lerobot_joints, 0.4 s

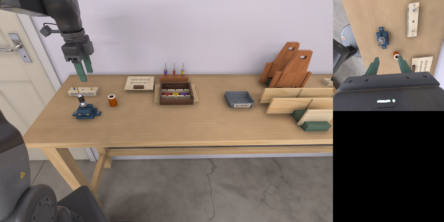R joints 33 25 83 0 71 100, 417 -308 1039, 1 0 -100, 73 -68 1, 54. Torso joints 433. Base. Camera -193 -136 1362, 54 -51 -67, -68 -73 1
{"j1.pos": 32.9, "j2.pos": 25.3, "j3.pos": 83.1, "j4.pos": 0.1, "j5.pos": 71.3, "j6.pos": 100.1, "grip.pos": 49, "t1.pos": 433.0, "forward.pos": 0.0, "left.pos": 0.0, "turn_left.pos": 0.0}

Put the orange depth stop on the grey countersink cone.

{"j1.pos": 39.2, "j2.pos": 32.0, "j3.pos": 79.5, "j4.pos": -0.1, "j5.pos": 68.4, "j6.pos": 50.6, "grip.pos": 49, "t1.pos": 433.0, "forward.pos": 0.1, "left.pos": 0.0, "turn_left.pos": 0.0}
